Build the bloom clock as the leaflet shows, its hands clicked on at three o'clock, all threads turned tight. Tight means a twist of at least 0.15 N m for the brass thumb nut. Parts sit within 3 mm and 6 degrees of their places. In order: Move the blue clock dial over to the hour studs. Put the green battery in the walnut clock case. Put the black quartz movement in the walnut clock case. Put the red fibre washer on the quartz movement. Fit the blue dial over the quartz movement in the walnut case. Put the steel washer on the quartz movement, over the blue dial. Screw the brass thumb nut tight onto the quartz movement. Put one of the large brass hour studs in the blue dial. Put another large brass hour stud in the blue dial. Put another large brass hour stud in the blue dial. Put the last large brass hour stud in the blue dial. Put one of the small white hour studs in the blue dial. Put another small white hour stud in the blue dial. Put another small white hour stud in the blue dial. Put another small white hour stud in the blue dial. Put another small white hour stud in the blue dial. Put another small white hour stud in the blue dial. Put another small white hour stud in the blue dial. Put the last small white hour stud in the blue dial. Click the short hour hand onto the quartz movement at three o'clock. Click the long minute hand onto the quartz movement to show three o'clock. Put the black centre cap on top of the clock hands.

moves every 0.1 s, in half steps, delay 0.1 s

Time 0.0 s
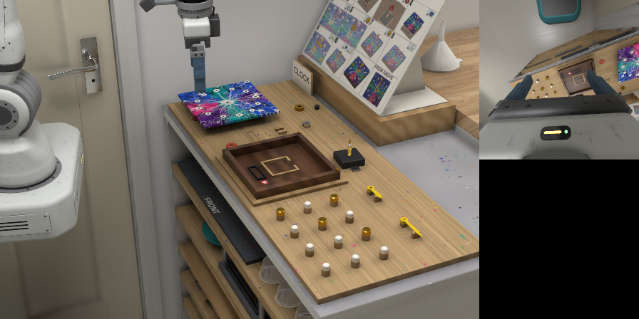C531 R475667601501600500489500599110e387577599

hold
B496500506
B485500521
B474499540
R492496501 B468499553
B470501554
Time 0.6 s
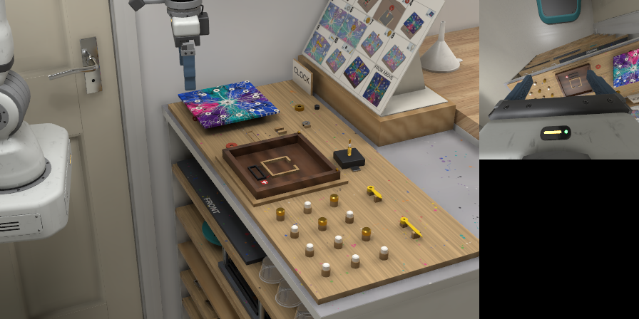C531 R467667605501600500485500599110e382577598

B480501547
hold
hold
hold
R500500496
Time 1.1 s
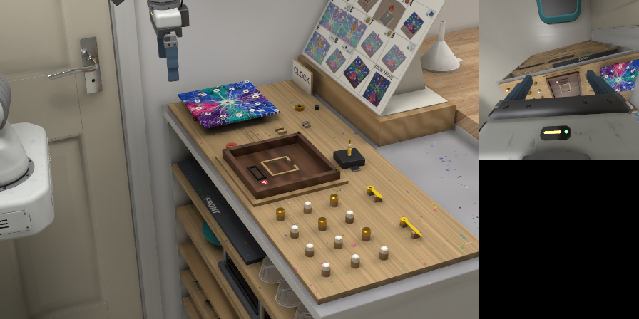C531 R460668614501600500477500597110e373577599

hold
hold
hold
hold
hold
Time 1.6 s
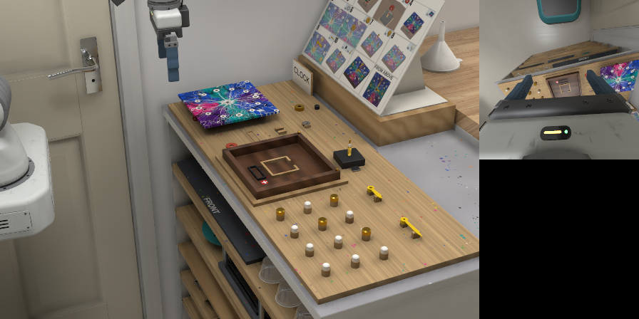C531 R460667614501600500476500597110e373577599

R513518531507488487460 B500500500
R528538564514474475460
R534552591517466466460
R533556604517462460460
R530562614516460456460
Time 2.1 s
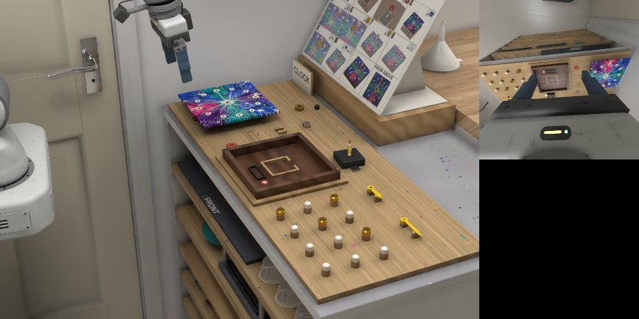C531 R465675627517598511459497591085e373577600

R525566622514458453460
R519568625510458449460
R511568624505460447460
R501562608500466450462
R496554589492470455500
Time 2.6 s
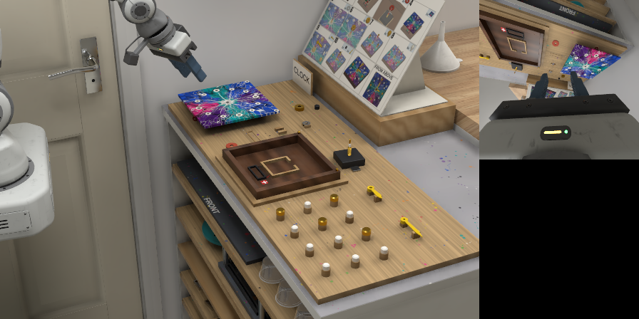C531 R470692658549582530432515571040e382578607

R491550583488474455500
R483554586481472447500
R477558586477470440500
R471554577470470436500
R466548567466474435500
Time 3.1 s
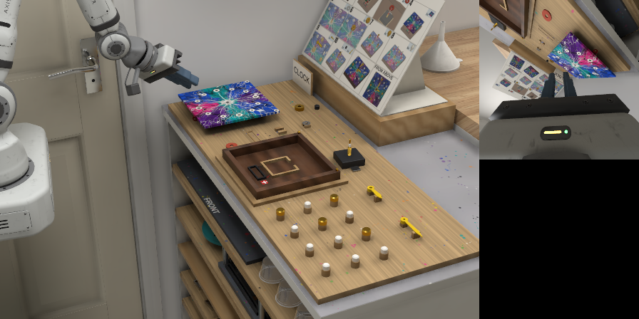C531 R467707680574558534433557548016e396586628

R463540557462476431500
R460532550462480431500
R459522542466484433500
R457516536470486436500
R459512532475490444500
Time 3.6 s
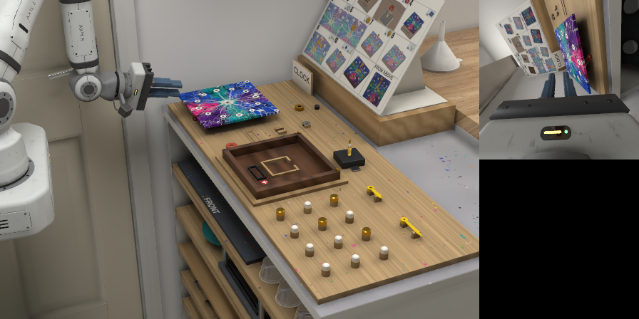C531 R456716693591519536475596513016e400609664

R466508523480494454500
R481502512490496473500
hold
hold
hold
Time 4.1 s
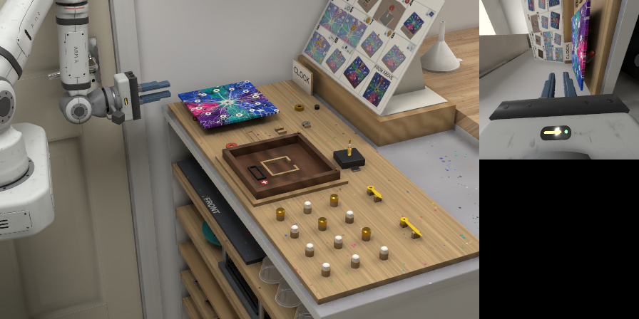C531 R450717697592499539501600500016e397625678

hold
R506518503
R513538509
R521558514
R527564516
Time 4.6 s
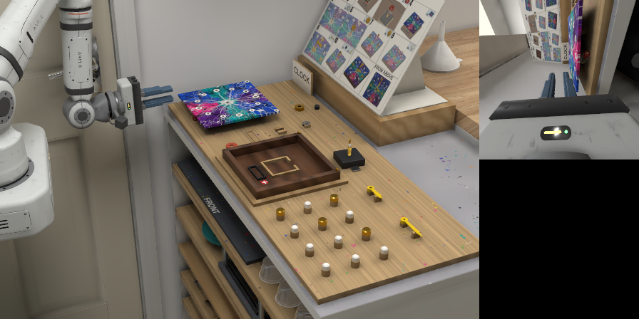C531 R452723698592499539501600501016e399629680

R540556519
R550538522
R546518520
R533506515
R517500509
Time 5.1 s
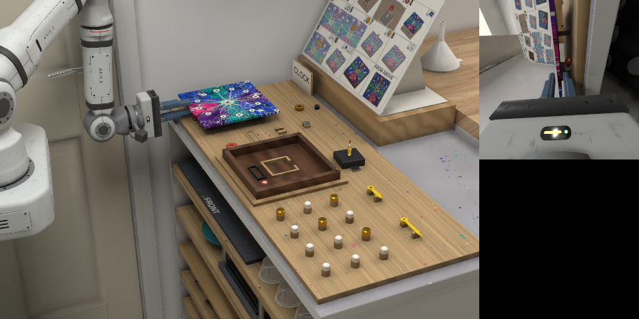C531 R462733703592499539501600501016e408640682

hold
hold
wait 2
R500498500500500500484
hold
hold
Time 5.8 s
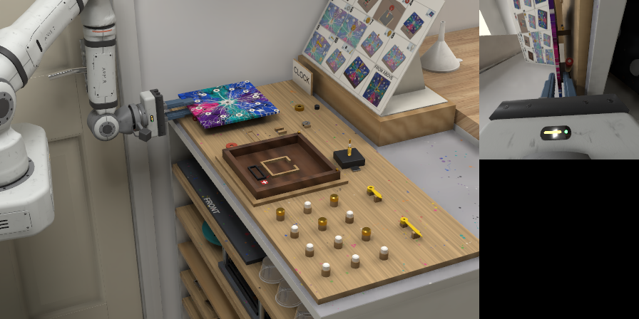C531 R464733704592499539501600501013e410640681

hold
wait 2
R500498500
R500484500
R500466498
R499444494
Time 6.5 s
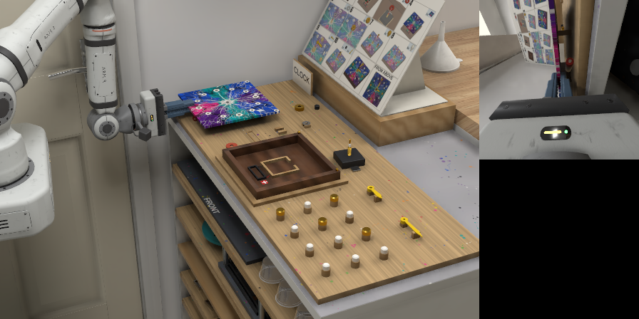C531 R464732704592500539500600500006e409639681

R503434486
R518446454
R531466419
R541486396
R543494390
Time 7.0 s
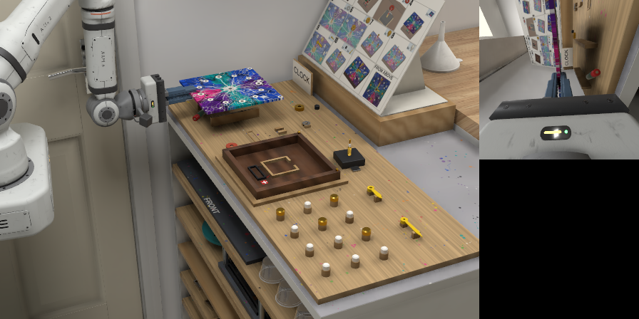C531 R467720695592500539500600500006e413626671

R542498388500502498500
R542500388
R542500388
R542498388
R542498388
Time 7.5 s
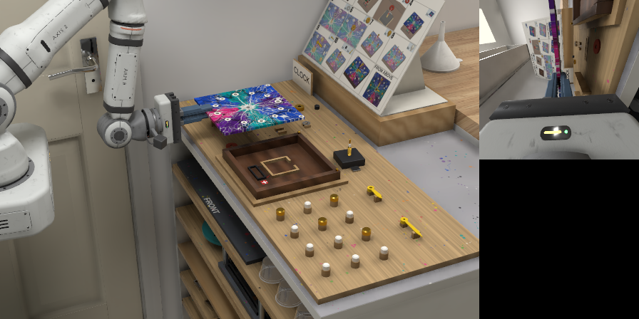C531 R478719666592500539500600500006e435627652

R542498388
R542498388
R542498388
R542500388
R543498390
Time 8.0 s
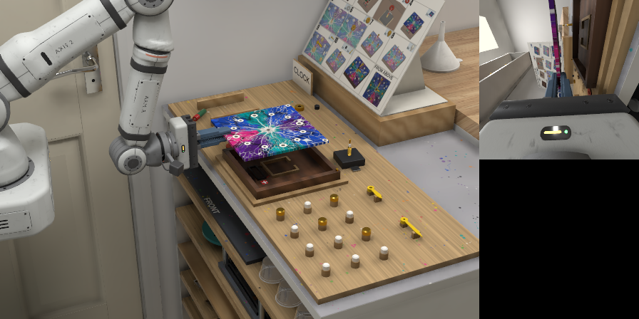C531 R489719637592500539500600500006e451628618

R542498388502502500500
R542498388
R542498388
R543498390
R543498390
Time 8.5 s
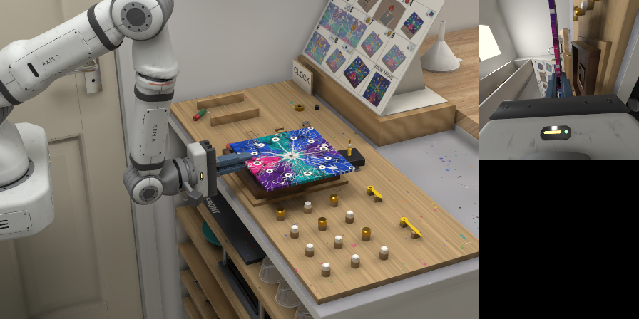C531 R501719608592500539500600500006e452626584

R542498388
R541502392
R538508400
R529526423
R520544450
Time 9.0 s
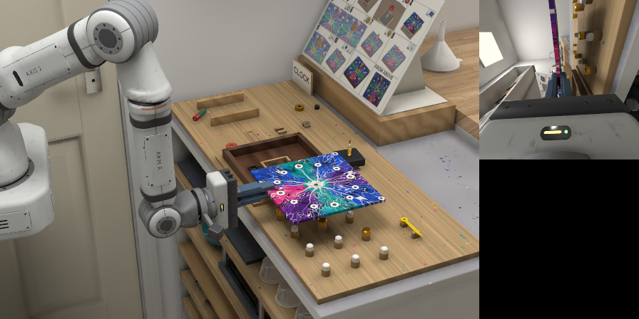C531 R511720580592500539500600500006e446628562

R510548477
R503538494
R498520500
hold
hold
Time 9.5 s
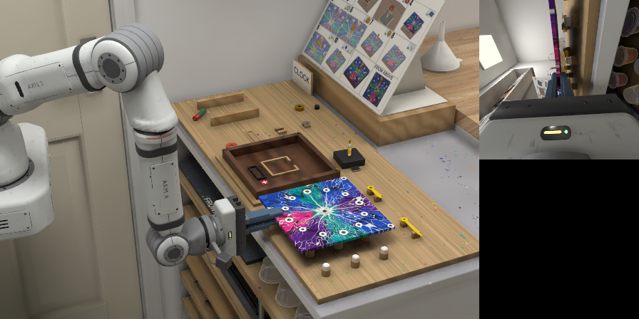C531 R514730573592500538500600500006e448637556

R500498500
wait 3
R500500500
R500504500
R500508500
R498508500
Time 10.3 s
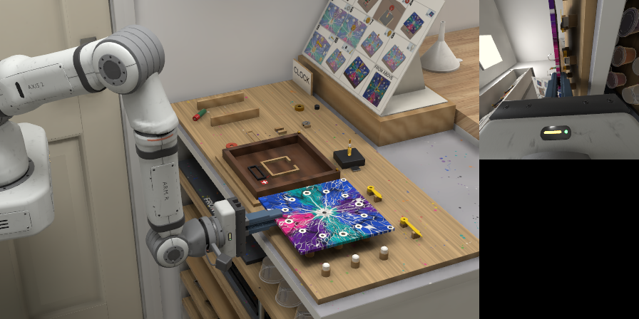C531 R514731573592500538500600500006e449638556

R498508500
R500506500
R500506500
R500504500
R500506500
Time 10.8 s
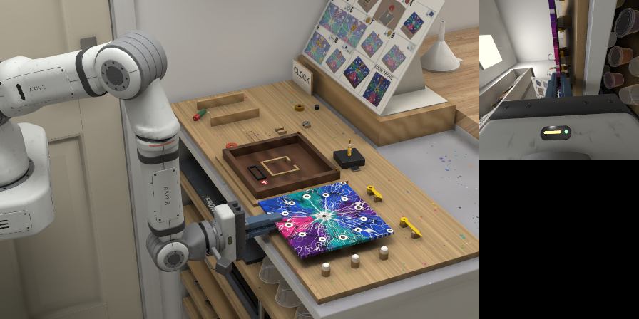C531 R514733573592500538500600500006e449640556

R500506500
R500500500500500498500
R500500500500500500500
hold
hold
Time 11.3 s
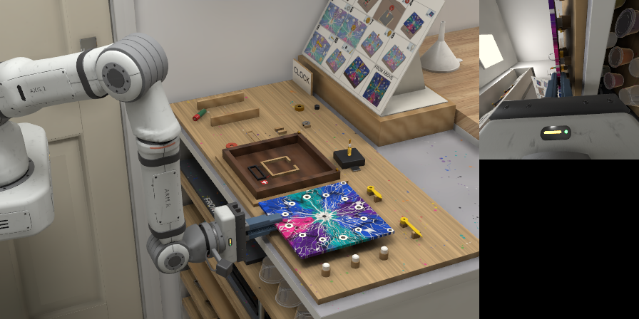C531 R514733573592499538501600500006e450641556

hold
hold
R500500500500500500510
R498500500500500502508
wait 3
R494498497
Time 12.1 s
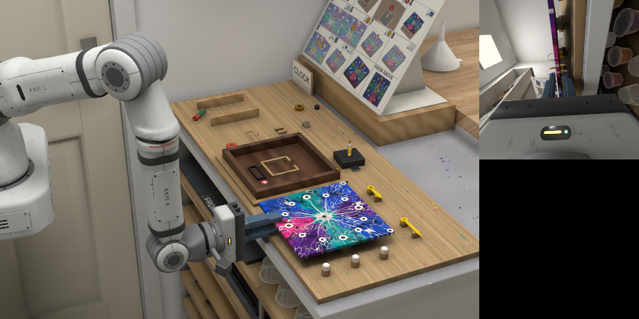C531 R514733573592500538500600500014e450641556

R483498493
R473500488
R465500485
R462492483
R467476485
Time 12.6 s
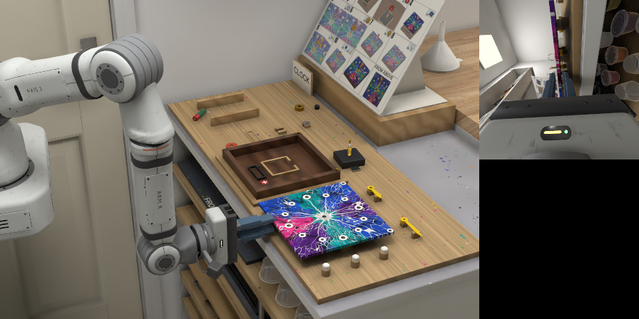C531 R509733571592500538500600500014e448640552

R472470506497498506500
R479474536489498517500
R485476562482496524500
R484474576478494528500
R479474582474492528500
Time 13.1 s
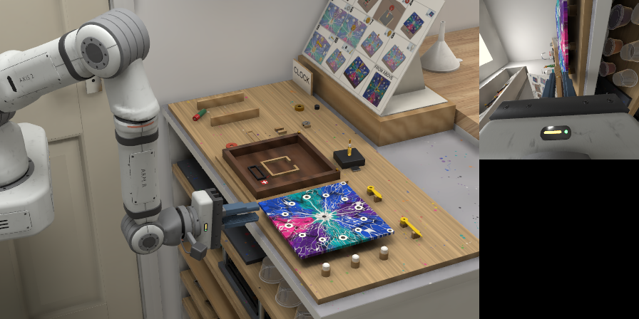C531 R502727576591512539490599493014e443627556

R476474590472490528500
R474474599470488529500
R473474603468486527500
R471476607466486525500
R471478611466484523500
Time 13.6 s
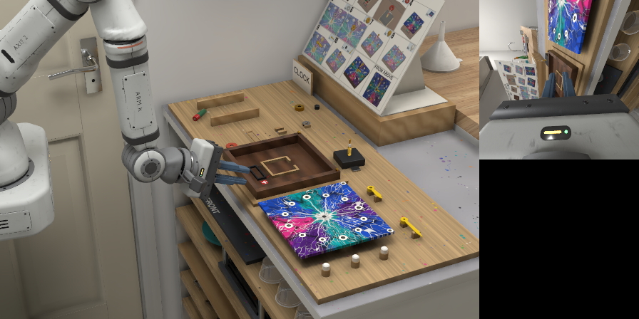C531 R496720600581543539468589467014e432603581

R470482615466482523500
R468486617466480523500
R468490619468480525500
R468494619470482525500
R468500617472484525500
